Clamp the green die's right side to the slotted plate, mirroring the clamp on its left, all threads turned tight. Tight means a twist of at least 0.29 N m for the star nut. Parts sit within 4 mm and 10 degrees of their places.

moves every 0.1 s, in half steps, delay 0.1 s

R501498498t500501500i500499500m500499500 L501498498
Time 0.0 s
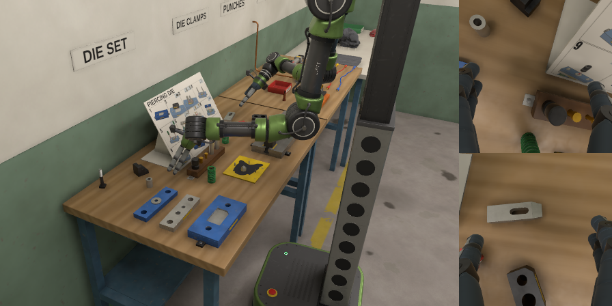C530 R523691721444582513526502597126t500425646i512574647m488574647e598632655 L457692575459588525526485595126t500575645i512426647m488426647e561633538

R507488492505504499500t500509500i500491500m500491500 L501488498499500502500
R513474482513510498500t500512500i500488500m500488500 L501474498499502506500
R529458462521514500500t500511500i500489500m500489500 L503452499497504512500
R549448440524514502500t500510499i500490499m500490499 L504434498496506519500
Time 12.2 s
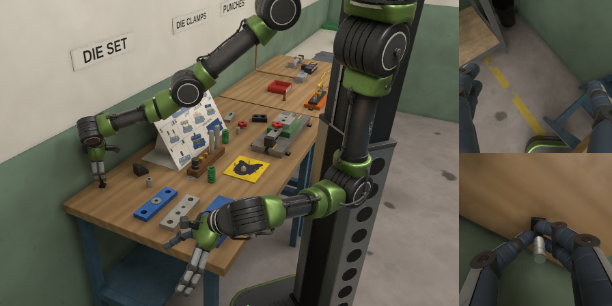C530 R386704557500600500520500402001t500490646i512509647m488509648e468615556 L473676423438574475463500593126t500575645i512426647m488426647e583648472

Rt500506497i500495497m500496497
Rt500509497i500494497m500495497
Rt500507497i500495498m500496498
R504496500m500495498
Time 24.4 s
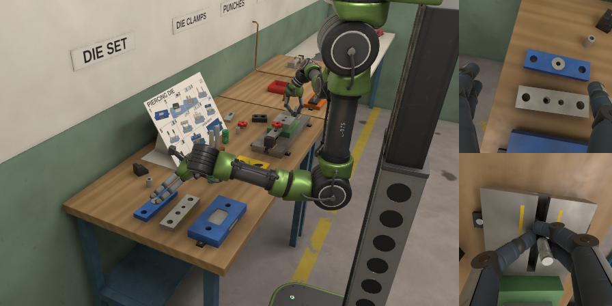C530 R583702705509599494597490479000t500494644i512506645m488509646e601636619 L457676507437574523535500594126t500575645i512426647m488426647e571648469

R475498444
R475498444
R477498447
R481498454
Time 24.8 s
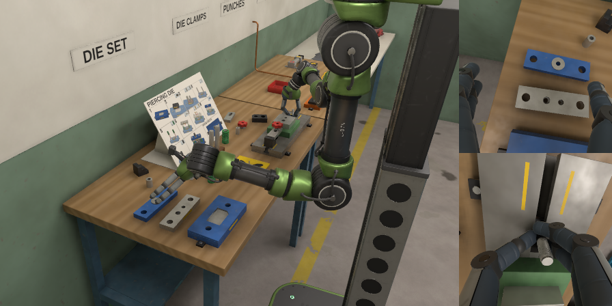C530 R578702696509599494597490479000t500494644i512506645m488509646e600640610 L457676507437574523535500594126t500575645i512426647m488426647e571648469

R488498470
hold
R499498495t500502498i500500499m500497498
R498498499t500494500i500506500m500503499
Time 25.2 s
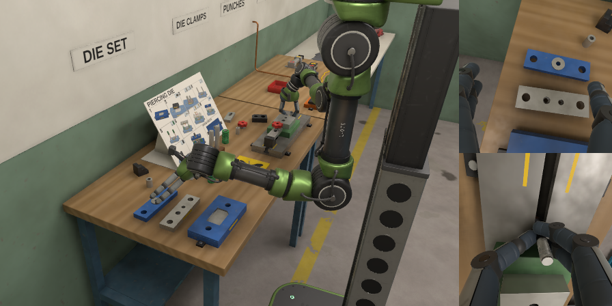C530 R576702692509599494597490479000t500493644i512506645m488509646e600642606 L457676507437574523535500594126t500575645i512426647m488426647e571648469

Rt500489501i500511501m500507500
R496496500t500489502i500511502m500508501
Rt500493501i500510502m500507500
R497498498i500509502m500505500
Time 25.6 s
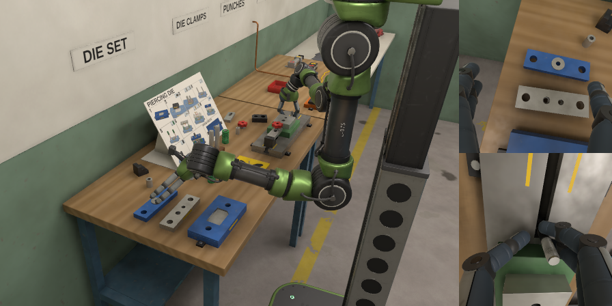C530 R575702692508599494597490479015t500483646i512514646m488516647e599642607 L457676507437574523535500594126t500575645i512426647m488426647e571648469

Ri500508502m500504500
Ri500504501m500501500
Ri500498500m500499500
Rm500498500
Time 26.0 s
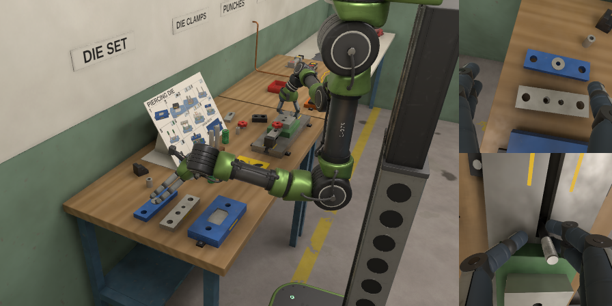C530 R575702692509599493597490479021t500482645i512520647m488519646e599642607 L457676507437574523535500594126t500575645i512426647m488426647e571648469

hold
Ri500498499
hold
hold
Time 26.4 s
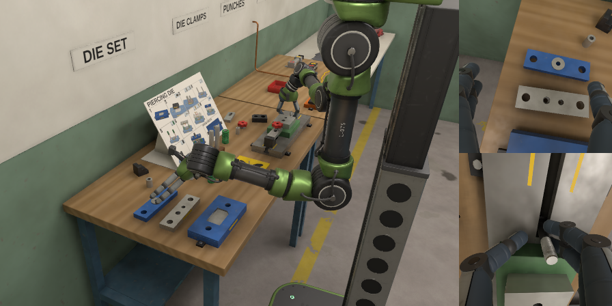C530 R575702692509599493597490479018t500482645i512517647m488518646e599642607 L457676507437574523535500594126t500575645i512426647m488426647e571648469

R501482498
R501460498
R502432497504500500500
R503414495510500503500t500499500i500501500m500501500
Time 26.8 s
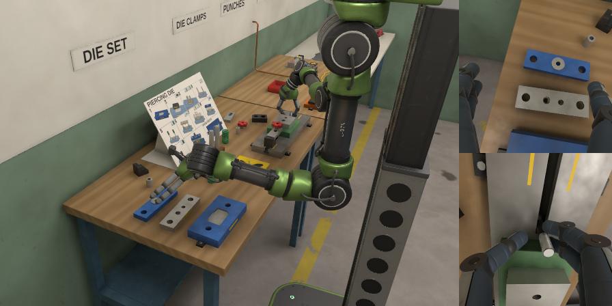C530 R575696692508599494597490479018t500482645i512517646m488517646e599642606 L457676507437574523535500594126t500575645i512426647m488426647e571648469

R505420484525500508500t500490500i500510500m500509500
R509440468545498515500t500482500i500518500m500518500
R514460444560498517500t500481500i500519500m500519500
R519464423568500519500
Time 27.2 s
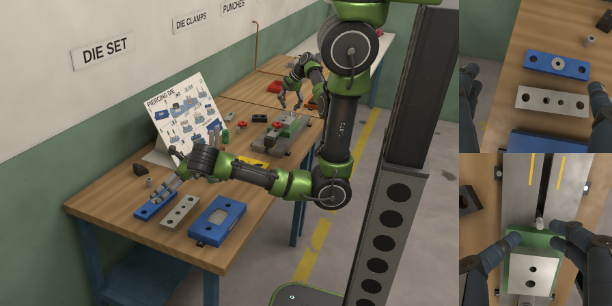C530 R576685689501599517598502479047t500467646i512531647m488532647e602646591 L457676507437574523535500594126t500575645i512426647m488426647e571648469

R518470422563502516500
R517480436552502510500
R510490459535502504500
hold
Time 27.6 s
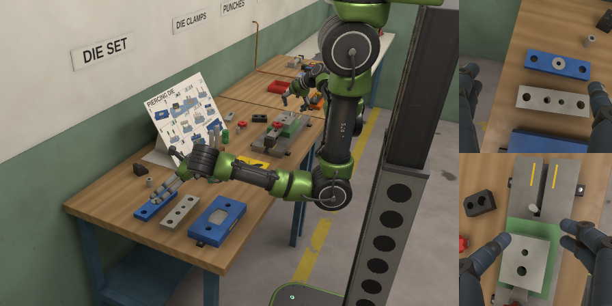C530 R579680678495588548597516481059t500461645i512537646m488538646e605647563 L457676507437574523535500594126t500575645i512426647m488426647e571648469

hold
R503502499502500501500
R503500499
hold
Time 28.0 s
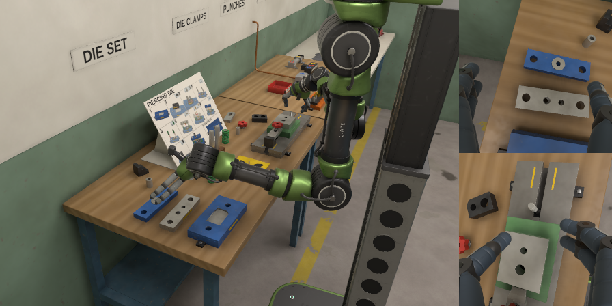C530 R579681678495586550597517481059t500461645i512538646m488538646e605647561 L457676507437574523535500594126t500575645i512426647m488426647e571648469

hold
B501500505
B504499517
B508498534
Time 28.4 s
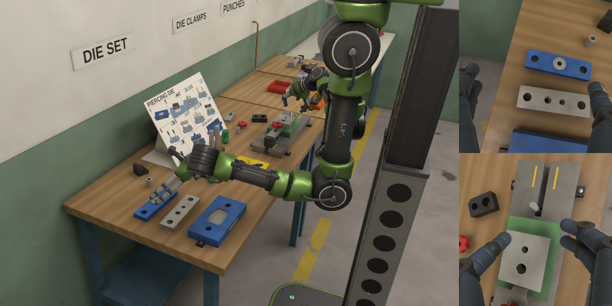C530 R575680677494586550597517483059t500461645i512538646m488538646e603647561 L457676504437574522533500594126t500575645i512426647m488426647e571648469

B511498549
B513497560
B515497567
B515497569
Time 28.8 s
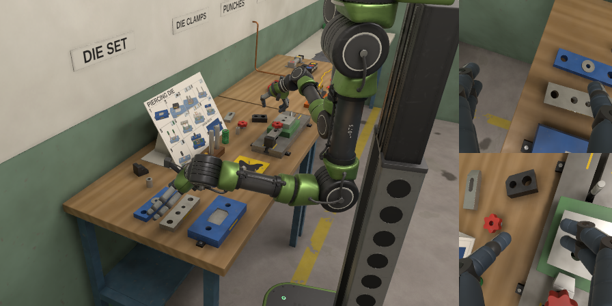C530 R543681673485586548599517500059t500461645i512538646m488538646e590647563 L455676482434574511516500599126t500575645i512426647m488426647e574648467

B514498565
B512498557
B510498546
B507498531
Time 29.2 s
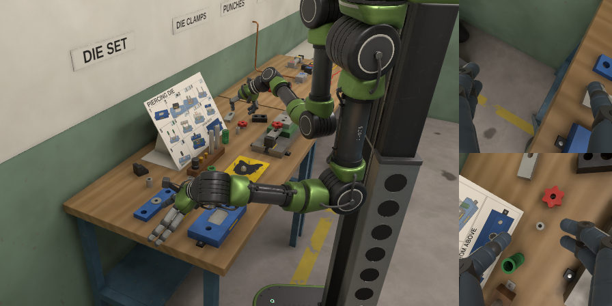C530 R511680662477586545597517517059t500461645i512538646m488538646e577647563 L458677460433574499499500600126t500575645i512426647m488426647e578648465

B503499514
hold
hold
hold
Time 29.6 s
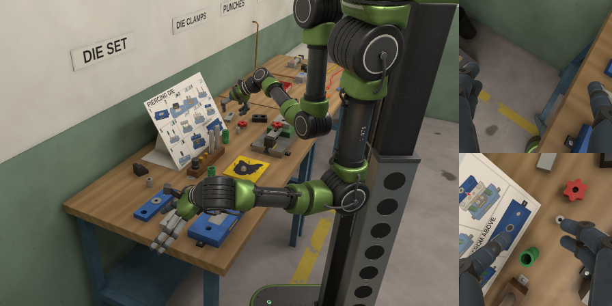C530 R507680661476586545597517520059t500461645i512538646m488538646e576647563 L459676457433574498496500600126t500575645i512426647m488426647e579648465

hold
hold
hold
hold
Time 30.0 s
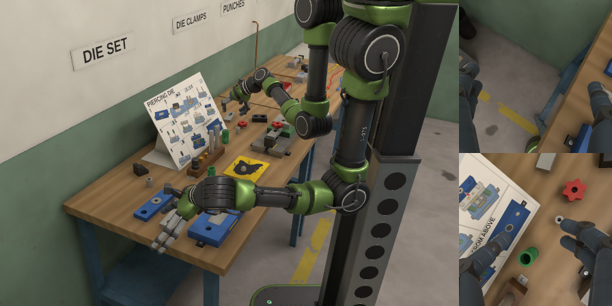C530 R507681661476586545597517520059t500461645i512538646m488538646e576647563 L459677457433574498496500600126t500575645i512426647m488426647e579648465

hold
R491476507502508513500
R475450511502514524500
R456420509505518540500
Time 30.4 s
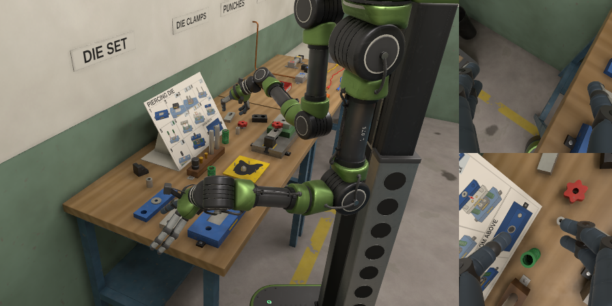C530 R505677662472584546596523516059t500461645i512538646m488538646e576647563 L459676457433574498496500600126t500575645i512426647m488426647e579648465

R442402501505518551500
R432388486505516559500
R428384472504512560500
R429384456502506559500
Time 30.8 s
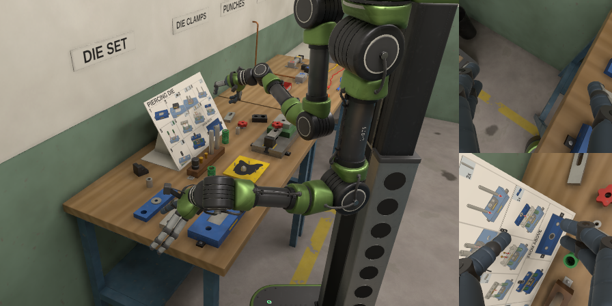C530 R493658660452571552585552508059t500461645i512538646m488538646e578646561 L459676457433574498496500600126t500575645i512426647m488426647e579648465

R429386442502502557500
R431390432499498557500
R432394423495496555500
R433400417489494554500
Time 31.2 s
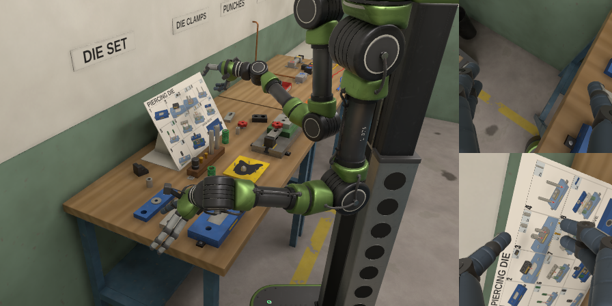C530 R480638649431551552562578507059t500461645i512538646m488538646e583646558 L459676457433574498496500600126t500575645i512426647m488426647e579648465

R431408408486492552500
R429416403481492549500
R430426401476490544500
R440446416475492534500
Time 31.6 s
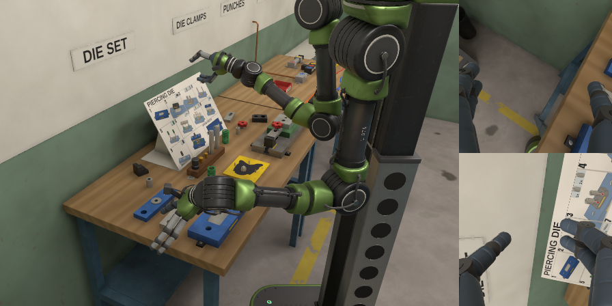C530 R467622632416533544536593499059t500461645i512538646m488538646e588645562 L459676457433574498496500600126t500575645i512426647m488426647e579648465

R453464438477492524500
R461478452481494517500
R464480458483496513500
R464484455481496512500
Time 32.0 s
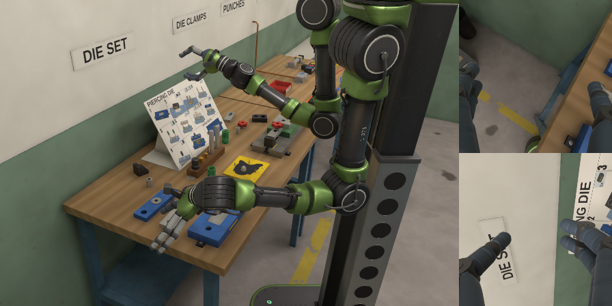C530 R458618622411527537524596488059t500461645i512538646m488538646e587646566 L459676457433574498496500600126t500575645i512426647m488426647e579648465

R448492446473496510500
R430502434465496508500
R413522423458496501500
R403542420454498492500
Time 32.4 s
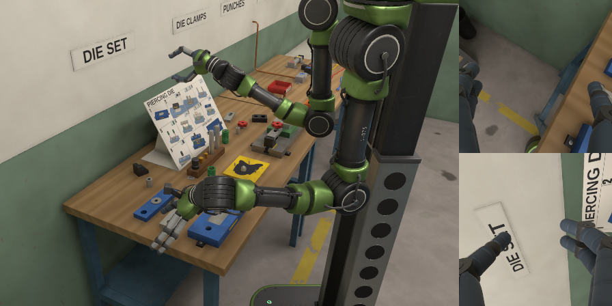C530 R446618611409529529520593470059t500461645i512538646m488538646e580647572 L459676457433574498496500600126t500575645i512426647m488426647e579648465

R400562421453500482500
R403578425456502472500
R409590430460502465500
R416598434464502458500
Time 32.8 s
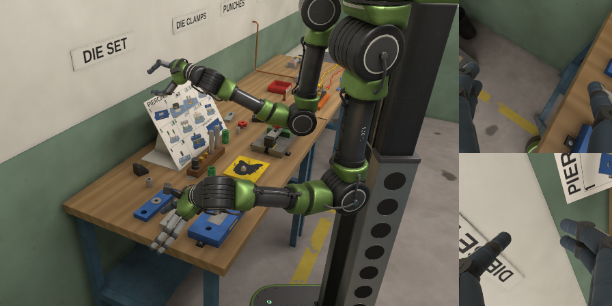C530 R428631598415548520532578446060t500461645i512538646m488538646e563648574 L459676457433574498496500600126t500575645i512426647m488426647e579648465

R424604437469502454500
R431610439472502449500
R441618442474502441500
R451622446477502436500
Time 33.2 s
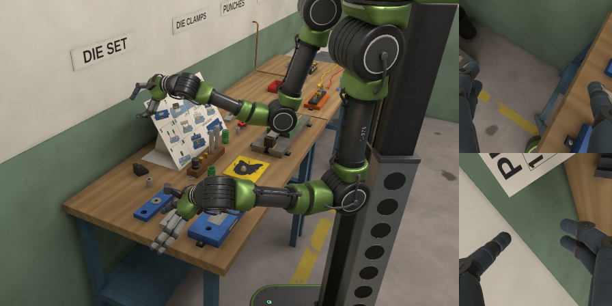C530 R415652586434575510551554433060t500461645i512538646m488538646e544644573 L459676457433574498496500600126t500575645i512426647m488426647e579648465

R463626453480502431500
R475626460484504428500
R493622473488504426500
R509618489493506429500
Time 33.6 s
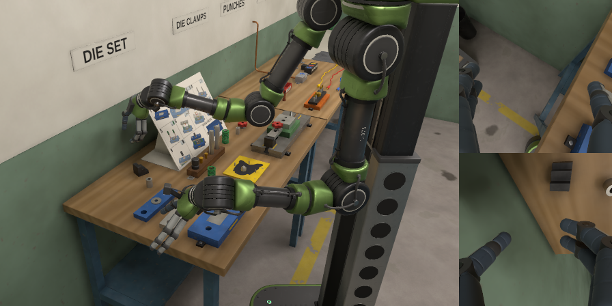C530 R411676578472596502566521428060t500461645i512538646m488538646e524636571 L459676457433574498496500600126t500575645i512426647m488426647e579648465

R523602504499506439500
R527580513505506456500
R524552514505504475500
R516526509
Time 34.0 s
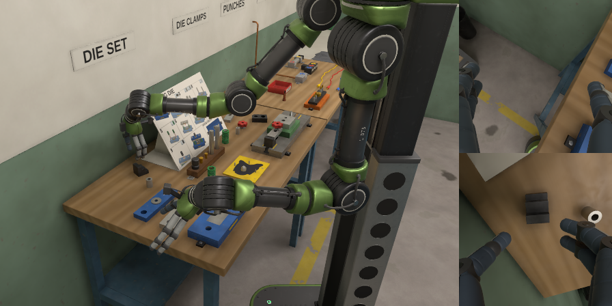C530 R415691580502600503567501425060t500461645i512538646m488538646e512627570 L459677457433574498496500600126t500575645i512426647m488426647e579648465

hold
hold
hold
hold
hold
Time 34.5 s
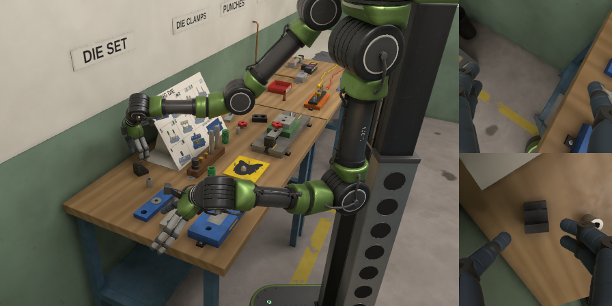C530 R415693580503600503566500425060t500461645i512538646m488538646e511627570 L459676457433574498496500600126t500575645i512426647m488426647e579648465

hold
R502498501
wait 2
R502514501501500498500t500503500i500498500m500498500
R502532501t500510498i500492499m500492499
R504546500t500504500i500497500m500497500
R504548500t500512498i500490499m500490499
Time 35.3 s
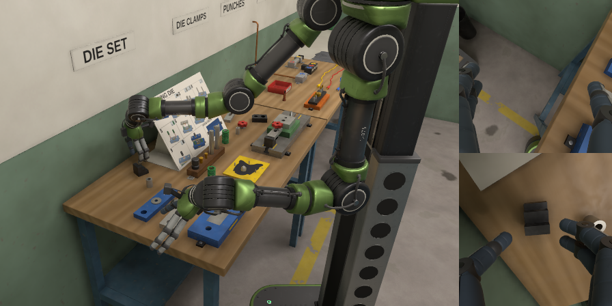C530 R415696580504600504566500425050t500466645i512534646m488534646e510626570 L459676457433574498496500600126t500575645i512426647m488426647e579648465

R504548500t500497501i500502501m500501501
R503546502
R503540502
R503534499t500505500i500495500m500495500
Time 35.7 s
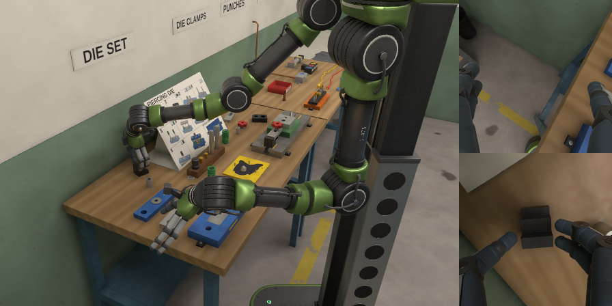C530 R416705581505600504566500425050t500466645i512533647m488533647e507624570 L459676457433574498496500600126t500575645i512426647m488426647e579648465

R503522499t500506500i500496500m500496500
R503512499t500508499i500493499m500493499
Rt500502500i500497500m500497500
Rt500505500i500495500m500495500
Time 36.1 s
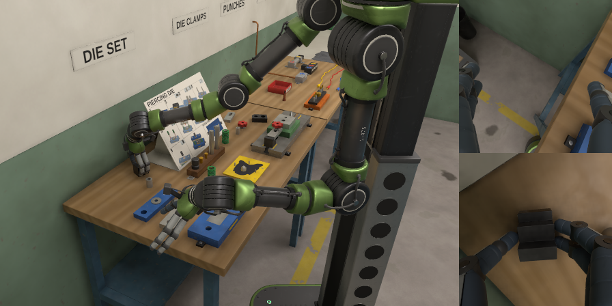C530 R416709580504600504566500425039t500472645i512529646m488529647e506622570 L459676457433574498496500600126t500575645i512426647m488426647e579648465

Ri500501500m500501500
Rt500502500i500498500m500498500
Rt500512496i500489497m500489497
Rt500523491i500480494m500479494
Rt500527488i500476492m500475492
Ri500478493m500477492
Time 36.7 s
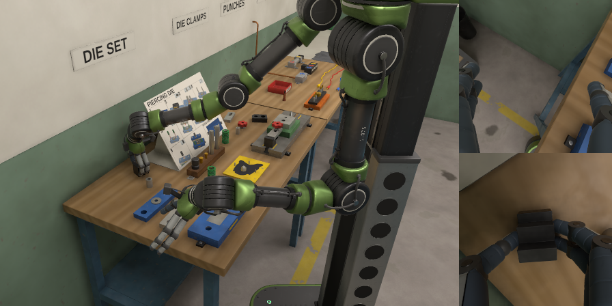C530 R416710580504600504566500425034t500475645i512527646m488527646e506622570 L459676457433574498496500600126t500575645i512426647m488426647e579648465

Ri500477493m500477492
hold
R503494502t500525490
hold
hold
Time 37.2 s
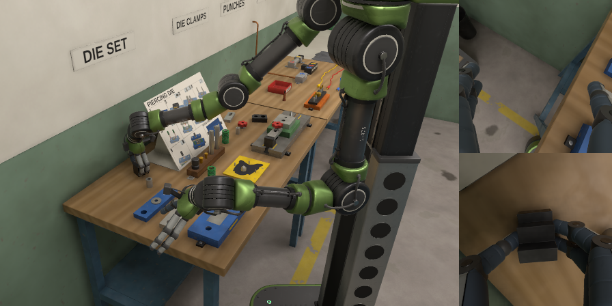C530 R416710581504600504566500425033t500476644i512527646m488527646e506623570 L459676457433574498496500600126t500575645i512426647m488426647e579648465

hold
R505468499504498500500t500524490i500478493m500478493
R508440498509498501500
R520404493515498502500
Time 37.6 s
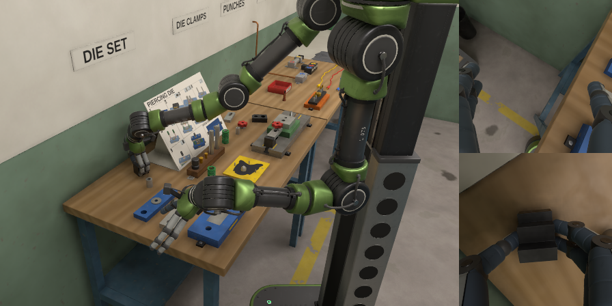C530 R416707581504600505567501426033t500476644i512527646m488527647e509625570 L459677457433574498496500600126t500575645i512426647m488426647e579648465

R537380492520502505500
R562372490520508505500
R584376491518512508500
R604390496514518508500
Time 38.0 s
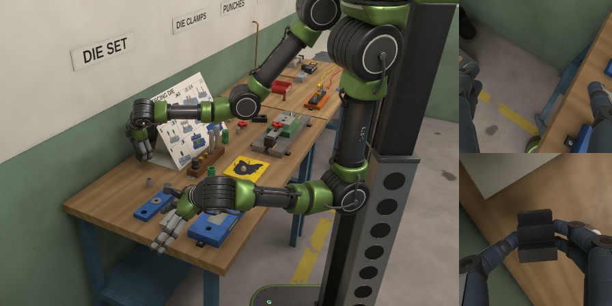C530 R423687579502599516565511425033t500476644i512527646m488527647e522634568 L459676457433574498496500600126t500575645i512426647m488426647e579648465

R619404502511524509500
R629418513507530509500
R636430522502532508500
R640442531499534509500
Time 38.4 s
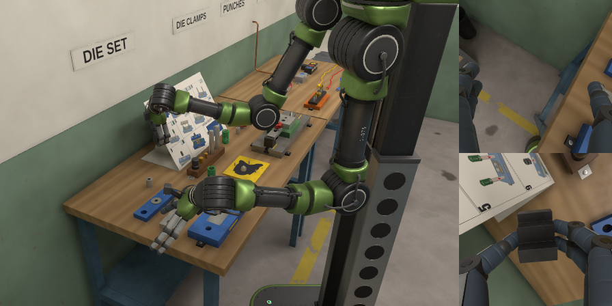C530 R444671580498598522552520417033t500476644i512527646m488527647e539642568 L459676457433574498496500600126t500575645i512426647m488426647e579648465

R640452538498536508500
R641460548496538507500
R639468556495540509500
R639474563493542508500
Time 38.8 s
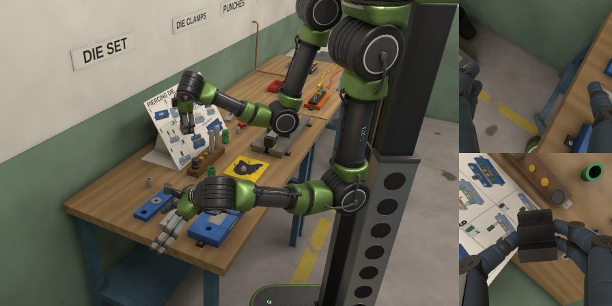C530 R468663587497598520532520408033t500476644i512527646m488527647e556647572 L459676457433574498496500600126t500575645i512426647m488426647e579648465

R635480570493542508500
R634484576493542505500
R632488580493542505500
R629492585491544504500
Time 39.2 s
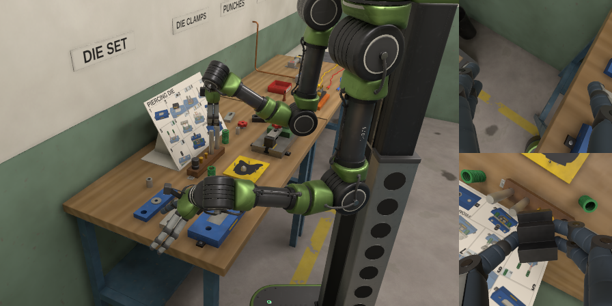C530 R492659599497599516507516402033t500476644i512527646m488527647e573648574 L459676457433574498496500600126t500575645i512426647m488426647e579648465

R626496590491544504500
R622500592491546504500
R620502596492546502500
R617504601492546502500
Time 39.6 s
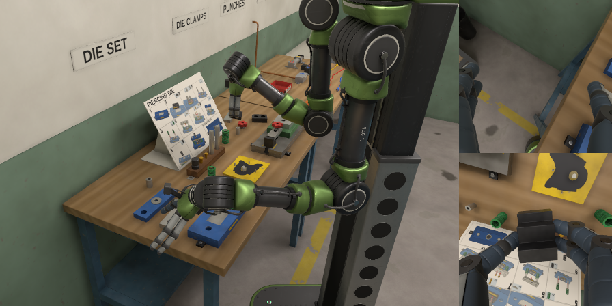C530 R514659615497599510480509402033t500476644i512527646m488527647e585646569 L459676457433574498496500600126t500575645i512426647m488426647e579648465

R615508604492546502500
R611510607492548502500
R609512610491548499500
R605514613491548499500
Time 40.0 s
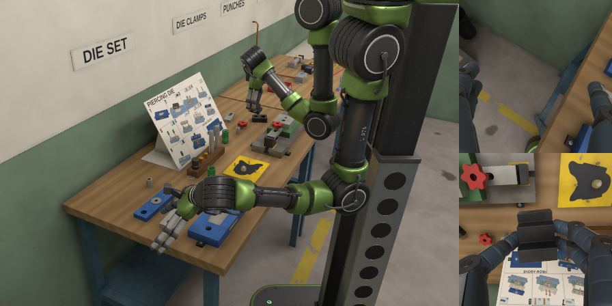C530 R533661633497600504454503411033t500476644i512527646m488527647e580647563 L459676457433574498496500600126t500575645i512426647m488426647e579648465

R603516616492550498500t500523491
R601520620492552498500
R599522620492552498500
R596524621495552497500
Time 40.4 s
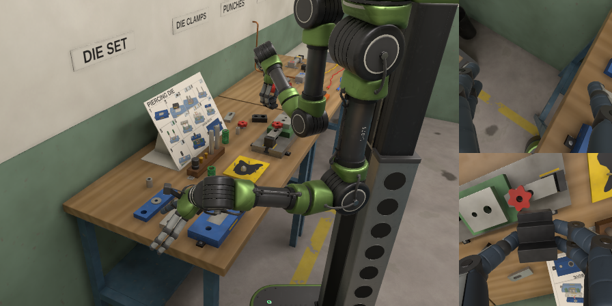C530 R551664653498600499429498429033t500476644i512527646m488527647e570648574 L459676457433574498496500600126t500575645i512426647m488426647e579648465

R593526622495554497500
R591528625495556497500
R588532626495558497500
R584536626496562495500
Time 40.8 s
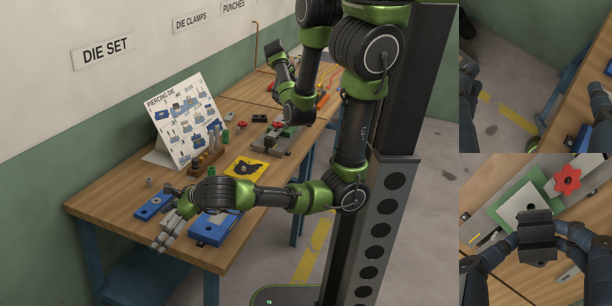C530 R566669674498600495410496456033t500476644i512527646m488527647e567646594 L459676457433574498497500600126t500575645i512426647m488426647e579648465

R581542624496564495500
R574548620497568494500
R568554614499572495500
R556560598501574494500
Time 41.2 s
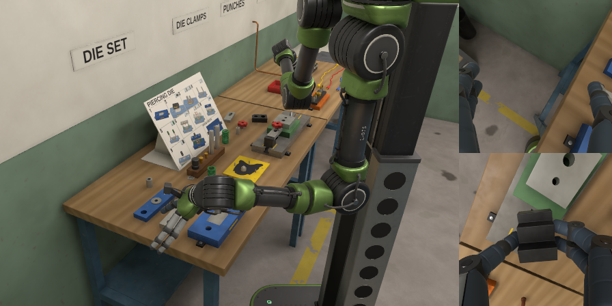C530 R579678696498600492400497494033t500476644i512527646m488527647e568637618 L459676457433574498497500600126t500575645i512426647m488426647e579648465

R547562578503572495500
R531558550505564496500
R521546528505552496500
R510528511504532498500
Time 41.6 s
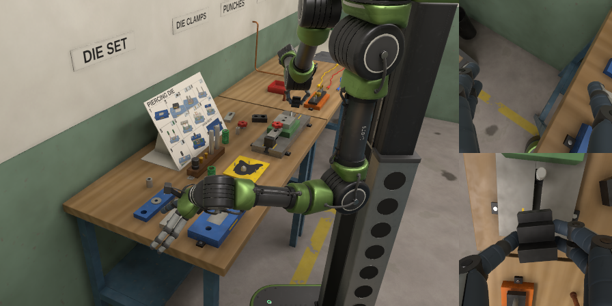C530 R586690709498600494406500535033t500476644i512527646m488527647e571627634 L459676457433574498496500600126t500575645i512426647m488426647e579648465

hold
hold
hold
hold
